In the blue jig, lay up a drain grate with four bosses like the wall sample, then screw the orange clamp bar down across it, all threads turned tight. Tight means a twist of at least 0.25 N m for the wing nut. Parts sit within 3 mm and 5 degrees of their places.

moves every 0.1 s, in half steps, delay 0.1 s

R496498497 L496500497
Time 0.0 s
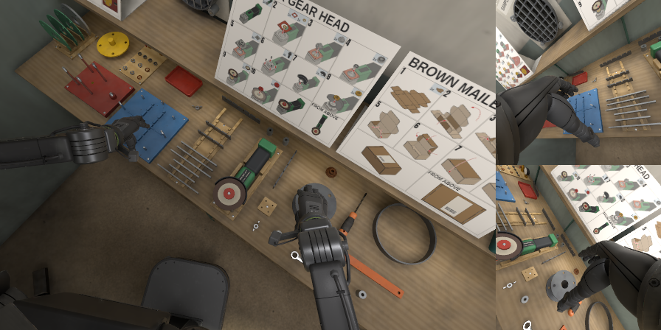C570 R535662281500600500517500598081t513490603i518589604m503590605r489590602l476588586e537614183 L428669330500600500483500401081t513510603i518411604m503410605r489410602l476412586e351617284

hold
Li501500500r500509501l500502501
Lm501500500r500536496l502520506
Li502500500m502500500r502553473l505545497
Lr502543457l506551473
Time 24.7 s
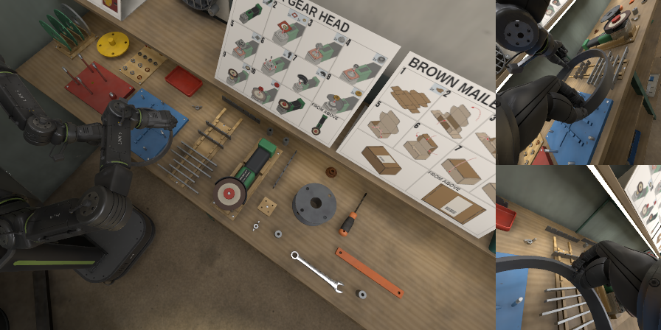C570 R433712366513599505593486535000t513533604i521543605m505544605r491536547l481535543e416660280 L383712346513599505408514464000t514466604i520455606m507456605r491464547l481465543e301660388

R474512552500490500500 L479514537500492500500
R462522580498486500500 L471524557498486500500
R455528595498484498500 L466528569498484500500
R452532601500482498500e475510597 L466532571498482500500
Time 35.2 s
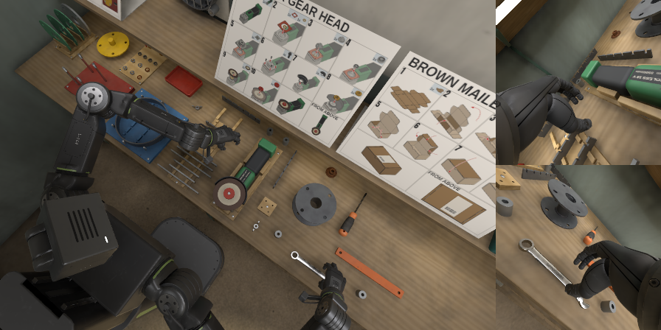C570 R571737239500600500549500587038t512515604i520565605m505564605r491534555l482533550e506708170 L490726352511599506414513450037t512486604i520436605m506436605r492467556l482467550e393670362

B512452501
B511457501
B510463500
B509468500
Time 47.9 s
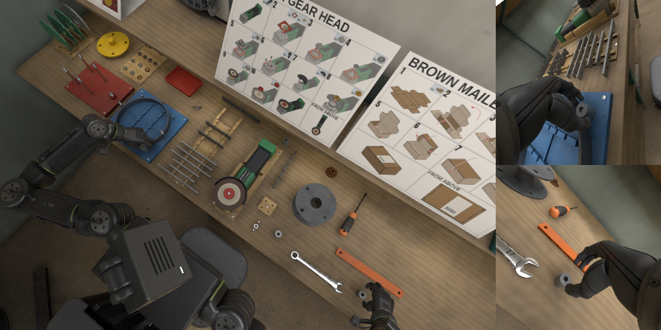C570 R603736225500600500549500587038t512515604i520565605m505564605r491534555l482533550e538708157 L401740357500600501401501485028t512481604i520440605m505441605r492467555l482467549e334699296

L578468489500512498500t501487496i499505499m500505498r500500498l501500498
L609476484500516498500t502480493i499509497m500509496r500500497
L630482482498520498500t500501501i500503500m500502501r500499501l500500501
L640486480498520498500t500503501i500500501m500499501r499499501l500500501
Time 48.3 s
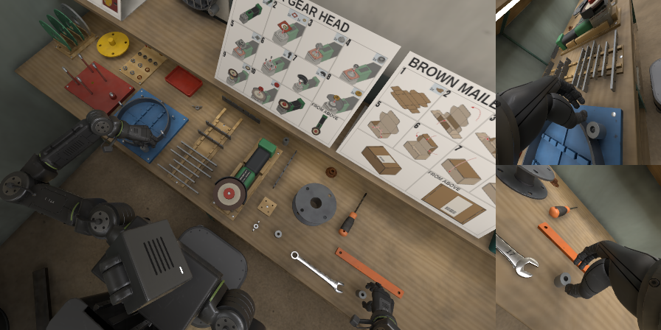C570 R603736225500600500549500587038t512515604i520565605m505564605r491534555l482533550e538708157 L410734356501600501401501490005t513466601i519448604m505449603r492467554l482467548e335697303

L645488479498522498500t499511504i500496502m500497503r499500502l500500502
L645488477501520496500i500498501
L645486477501522496500
L645486477501522496500
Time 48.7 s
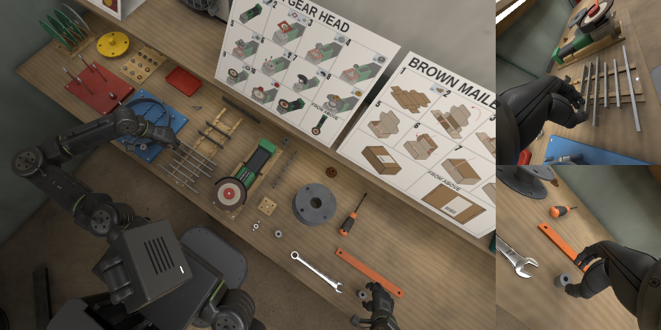C570 R603736225500600500549500587038t512515604i520565605m505564605r491534555l482533550e538708157 L433732353501600500400501501013t513473604i520447605m505447605r491467555l482467550e344691321

Re500500500 L647486478499522496500e610458607
L647488480499520496500
L647486480501520496500
L645486479501520496500
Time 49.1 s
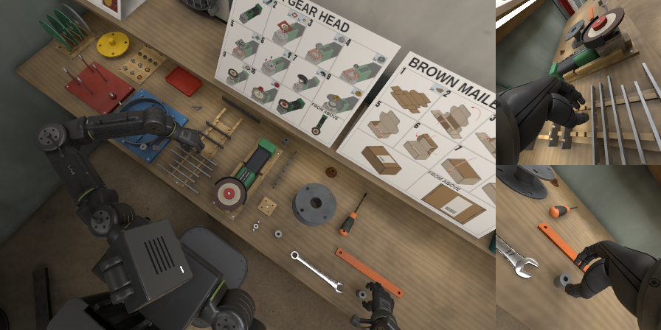C570 R603736225500600500549500587038t512515604i520565605m505564605r491534555l482533550e538708157 L456730350503600500401503513015t513474604i520446605m505447606r491467556l482467550e360685338

L645486479501522496500
L645488479501522496500e644474554
L645488479499520494500
L643488479498520491500
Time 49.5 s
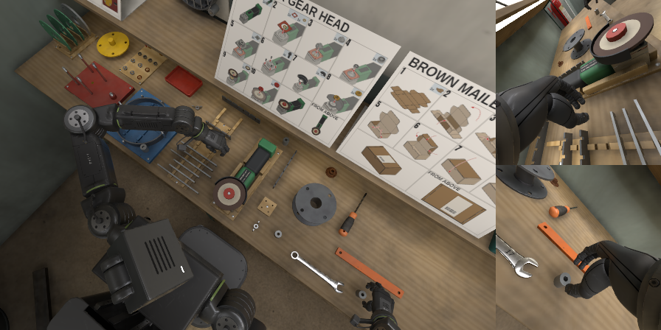C570 R603737225500600500549500587038t512515604i520565605m505564605r491534555l482533550e538708157 L479728347503600499403504525015t513474604i520446605m505447606r491467556l482467550e382680350

L632488481495518483500
L615488484492518470500
L604492488485516460500
L600494489482514456500e562564506
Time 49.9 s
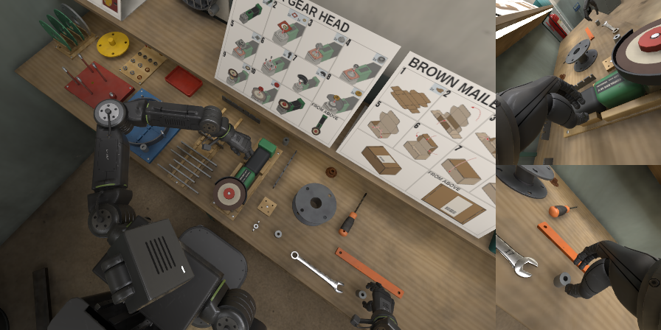C570 R603737225500600500549500587038t512515604i520565605m505564605r491534555l482533550e538708157 L501726343510599496407511535015t513474604i520446605m505447606r491467556l482467550e402681354

L608500490483516460500e577568501
L620508489486516467500e601568493
L623524487494516480500e619560484
L613544485500516498500e625536475
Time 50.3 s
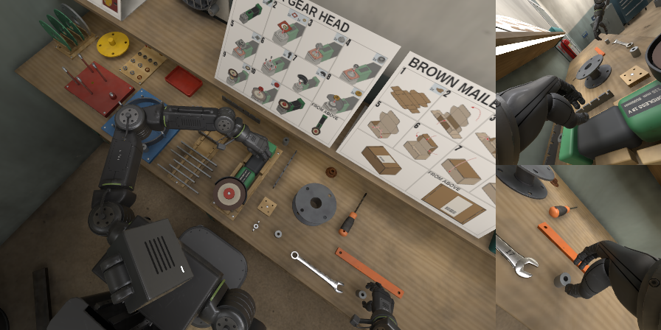C570 R603736225500600500549500587038t512515604i520565605m505564605r491534555l482533550e538708157 L516725341528595486414531540015t513474604i520446605m505447606r491467556l482467550e414691355

L594554488511512514500e628514468
L573552490519510528500e621490462
L559544491524508535500e614470457
L546540493525506538500
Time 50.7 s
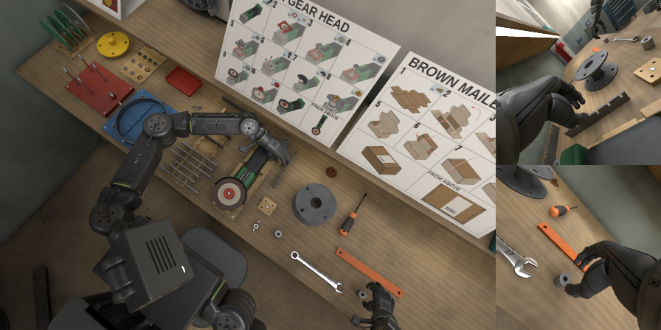C570 R603736225500600500549500587038t512515604i520565605m505564605r491534555l482533550e537707157 L536733339524596485417529549015t513474604i520446605m505447606r491467556l482467550e433695350

L536528495522504533500
hold
L508504500508500510500
hold
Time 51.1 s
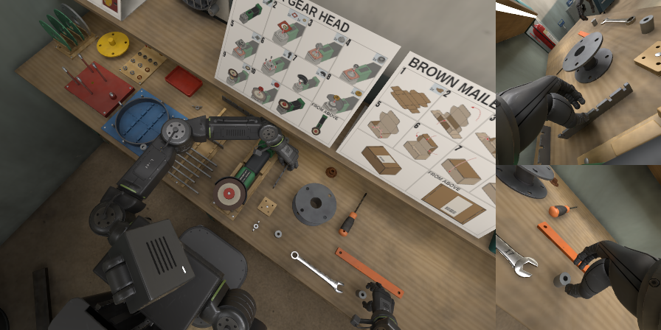C570 R603737225500600500549500587038t512515604i520565605m505564605r491534555l482533550e538708157 L542738338506600495416507553015t513474604i520446605m505447606r491467556l482467550e448690344

hold
hold
hold
hold
hold
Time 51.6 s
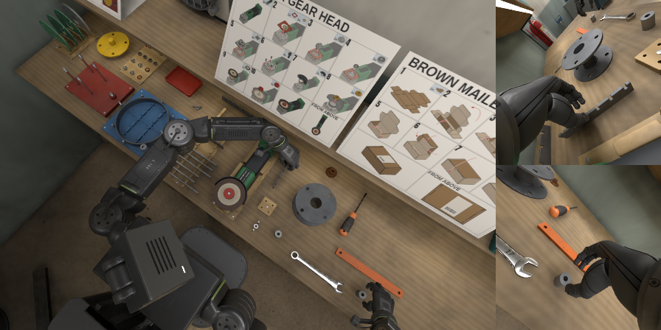C570 R603737225500600500549500587038t512515604i520565605m505564605r491534555l482533550e538708157 L542739338504600497416505553015t513474604i520446605m505447606r491467556l482467550e449690343

L494498499
hold
hold
hold
L499512496503500505500
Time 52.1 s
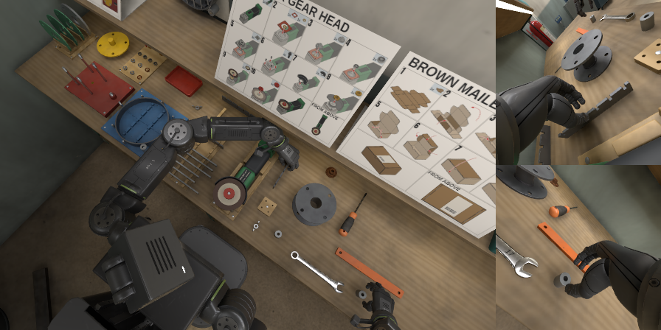C570 R603737225500600500549500587038t512515604i520565605m505564605r491534555l482533550e538708157 L542739338504600497416505553015t513474604i520446605m505447606r491467556l482467550e448690343

L499524494506500509500
L499536494
L497536495
L496528499
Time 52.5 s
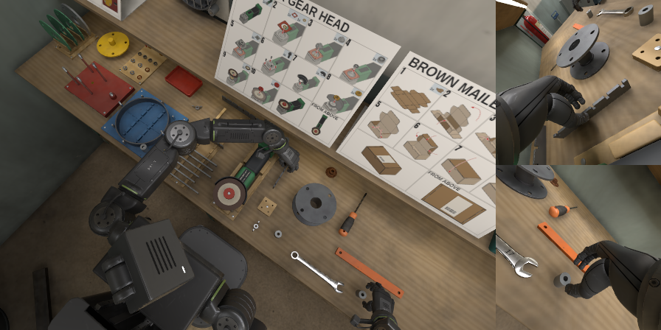C570 R603737225500600500549500587038t512515604i520565605m505564605r491534555l482533550e538708157 L542743338501600499416501553015t513474604i520446605m505447606r491467556l482467550e450690342

hold
hold
Lt500497500i500503500m500504500
Lt500495500i500505500m500506500
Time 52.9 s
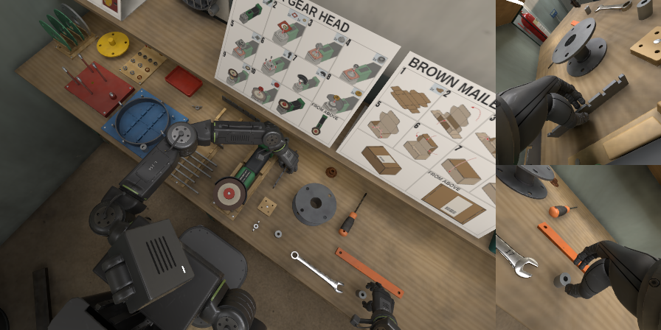C570 R603737225500600500549500587038t512515604i520565605m505564605r491534555l482533550e538708157 L542745338500600500415500553015t513474604i520447605m505447606r491467556l482467550e450692342

Lt500495500i500505500m500506500
Lt500495500i500506500m500506500
Lt500495500i500506500m500506500
Lt500498500i500506500m500501499
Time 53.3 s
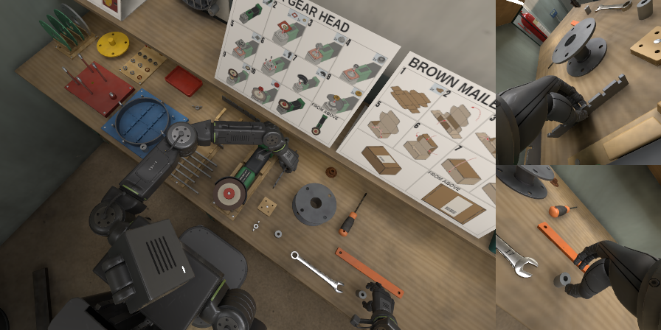C570 R603737225500600500549500587038t512515604i520565605m505564605r491534555l482533550e538708157 L542745338500600500415500553003t513469605i520453606m505454606r491467556l482467550e450692342

Lt501491497i499504498m500505497
Lt503475488i497510494m499512492r500500498l500500498
Lt505463477i496516490m498518489
Lt506463475i496519489m497519487r500500497l501500498
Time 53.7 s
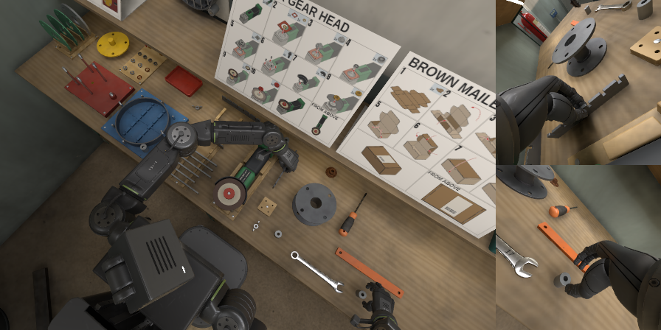C570 R603737225500600500549500587038t512515604i520565605m505564605r491534555l482533550e538708157 L542745338500600500415500553000t513467604i519455605m507455605r491467555l482467549e450692342

Lm496520487l501499498
Lt506464476r500500498
Lr500500498l500500498
Lr500500498l500500498
hold
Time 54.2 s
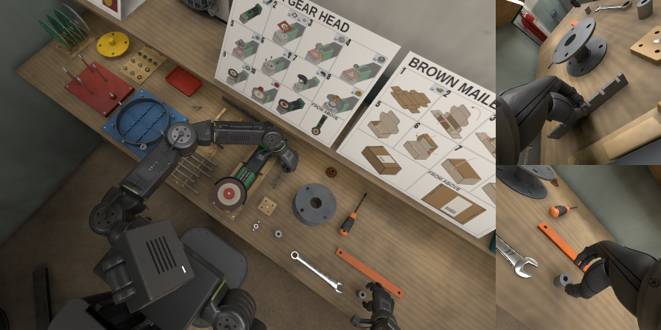C570 R603737225500600500549500587038t512515604i520565605m505564605r491534555l482533550e538708157 L542746338500600500415500553000t513466604i520455605m506455605r491467551l482467546e450692342

Lr500499498l500499498
hold
R496500499
R496516499500502500500 Lr500499498l500499499
R494534499
R494546497
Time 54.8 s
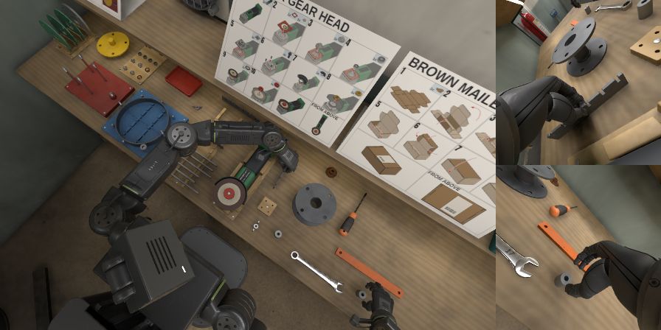C570 R603738225500600500549500587038t512515604i520565605m505564605r491534555l482533550e537708157 L542745338500600500415500553000t513466604i520455605m506455605r492465548l482465544e450692342

R494546497
R496534497
hold
hold
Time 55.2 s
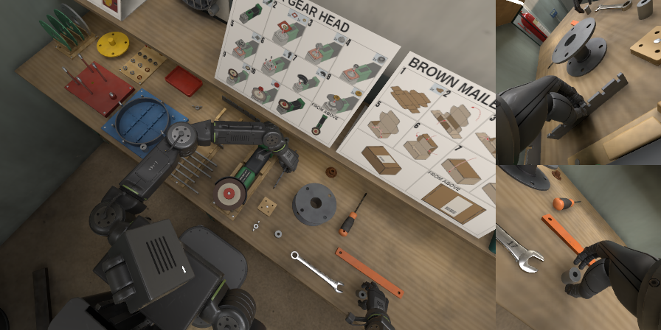C570 R602745225500600500549500587038t512515604i520565605m505564605r491534555l482533550e536709156 L542745338500600500415500553000t513466604i520455605m506455605r492465547l481465543e450692342

Rt500503500i500498500m500497500
Rt500505500i500496500m500495500
Ri500496500
Rt500504500i500496500m500495500
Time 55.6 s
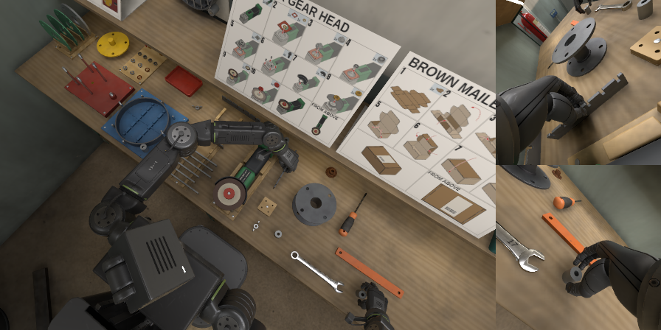C570 R602745225500600500549500587031t512518604i520562605m505561605r491534555l482533550e536709156 L542745338500600500415500553000t513466604i520455605m506455605r492465547l481465543e450692342

Rt500504500i500496500m500495500
Ri500496500m500495500
Rt500503500i500496500m500495500
Rt500504500i500496500m500495500
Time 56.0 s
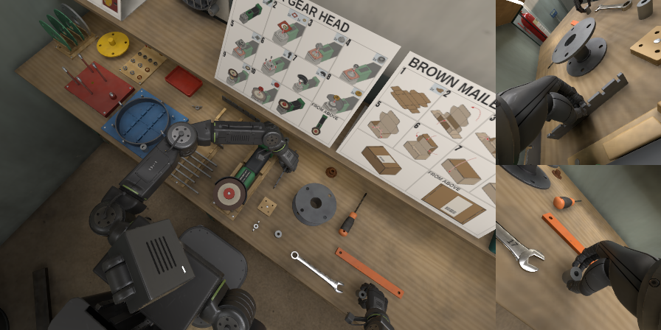C570 R602745225500600500549500587023t512521604i520557605m505556605r491534555l482533550e536709156 L542745338500600500415500553000t513466604i520455605m506455605r492465547l481465543e450692342

Rt500499500i500496500m500501500
Ri500496500
Rt501509498i499498499m500495498
Rt502517495i499496498m500491497r500500497l501500498
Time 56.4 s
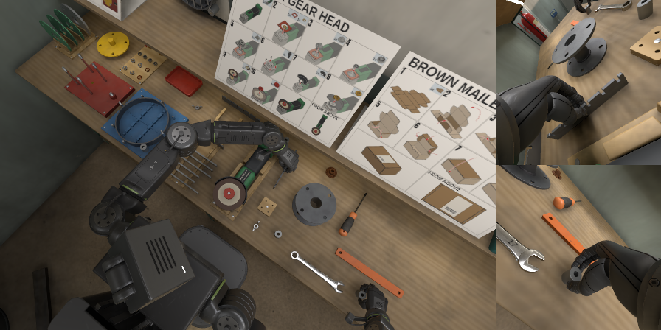C570 R602745225500600500549500587022t512520605i520554605m505555605r491534555l482533550e536709156 L542746338500600500415500553000t513466604i520455605m506455605r492465547l481465543e450692342

Rt501512497i499498499m500494498
Rt501512497i499495499m500494498
Rt501514496i499493498m500493497r500500498l501500498
Rt501515496m500492497r500500498
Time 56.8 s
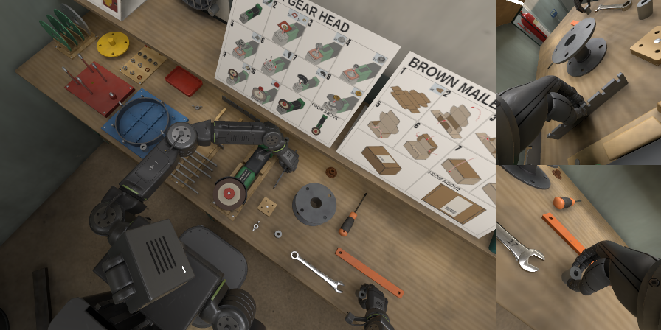C570 R602745225500600500549500587019t513523604i520555605m505553605r491534553l482533548e536709156 L542745338500600500415500553000t513466604i520455605m506455605r492465547l481465543e450692342

Rr500500498l500500498
Rr500500498l500500498
Rr500500498
R498496500 L496494499
R498486500r500501498l500501498 L496476499
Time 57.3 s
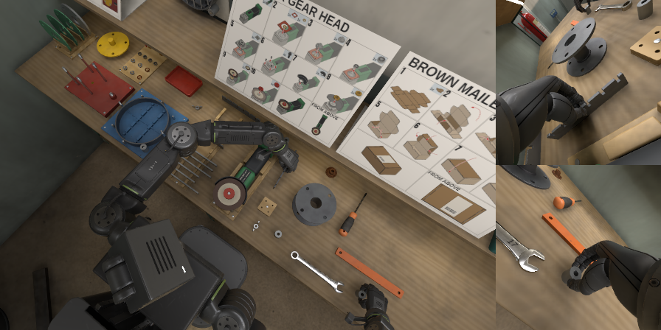C570 R602745225500600500549500587018t513523604i520555605m506553605r492533550l482533545e536709156 L542745338500600500415500553000t513466604i520455605m506455605r492465547l481465543e450692342

R498474500 L494458499498498498500
R496464499 L487448504492496486500
R496462499 L476446508487494475500
R496470501t501516495i499493498m499492497r500501499l500501500 L469450512480494466500e421510540
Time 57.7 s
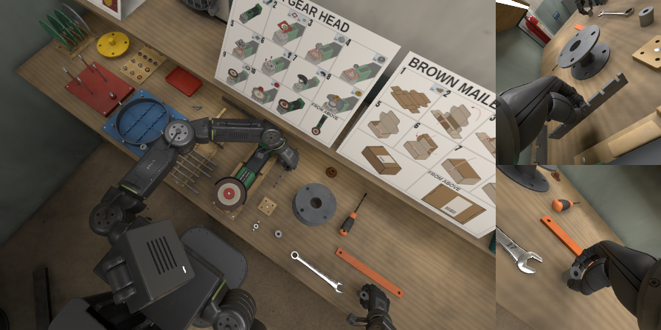C570 R603742225500600500549500587018t513523604i520555605m506553605r492534548l482534543e536708156 L541740338504600498415504552000t513466604i520455605m506455605r492465547l481465543e449690343

Rt501518494i499492498m499491496 L463454513475492459500
Rt501520493i499491497m499490496 L460454515474492456500
Rt501521493i499490497m500489496r500501499l500501499 L456452516475488459500
L441444523482484468500
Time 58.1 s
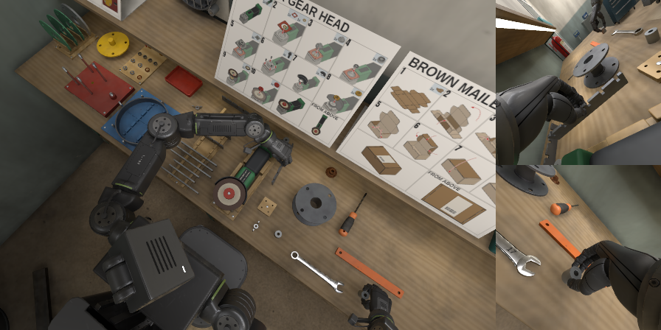C570 R602739225500600500549500587017t513524604i520555605m505553605r492535547l482535543e537708156 L537733340525596486416529547000t513466604i520455605m506455605r492465547l481465543e435693350

L421440531488478479500
L399452539495470493500e382462522
Re502502502 L385470545501466506500e377440513
L383484545506464522500
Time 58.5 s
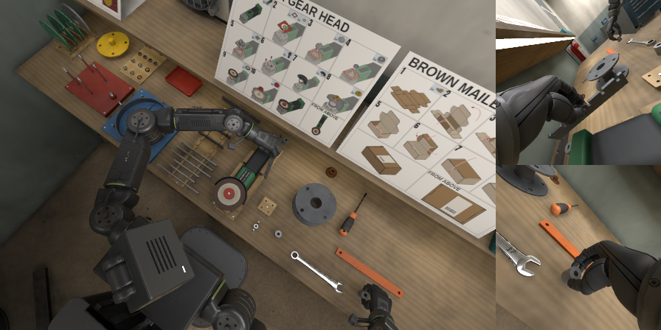C570 R602739225500600500549500587017t513524604i521554605m506553605r492536547l482535542e537708156 L525724345538591485415540534000t513466604i520455605m506455605r492465547l481465543e418694354

L392494540506466530500
L403496536507470538500
L410498535508472540500
L407498539508470542500t505464476i496519490m497521486r500499499
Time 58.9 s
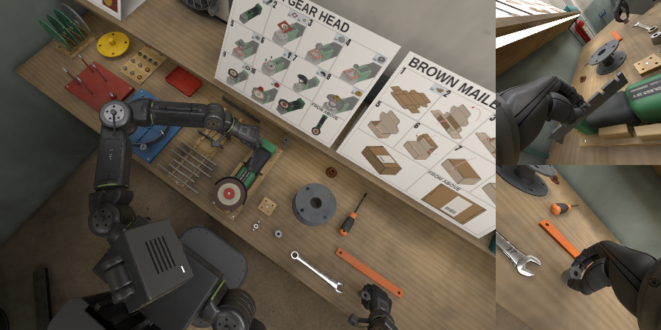C570 R602739225500600500549500587017t513524604i521554605m506553605r492536547l482535542e537708157 L508724351525597494405526518000t513466604i520455605m506455605r492465547l481465543e403682354

L400500544507468540500e452448485
L387502549503464529500e430464480
L374506553501460518500
L365508555500458508500
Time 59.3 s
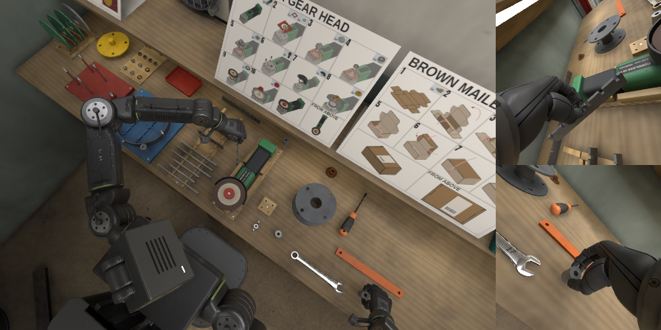C570 R603739225500600500549500587017t513524604i521554605m506553605r492536547l482535542e537708157 L492724358507600500400507502000t513466604i519455605m506455605r492464547l481465543e394675352

L361510557501458504500
L361510557502458500500
L361510557502458500500
L361510557502456500500e397534443
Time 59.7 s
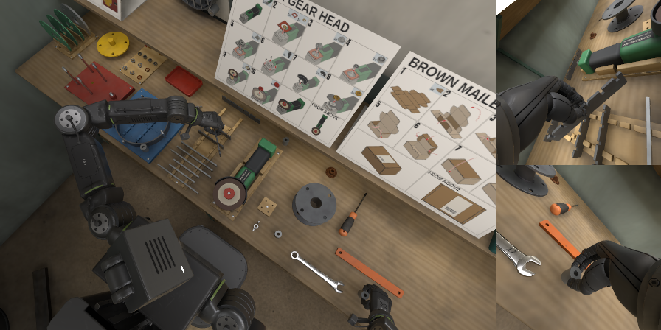C570 R602739225500600500549500587017t513524604i521554605m506553605r492536547l482535542e537708157 L470726367505600501402506479000t513466604i519455605m506455605r492464547l481465543e375677346

L361510557502456500500e404536439
L361512557500456500500
L361510557500456500500
L360512558500458500500
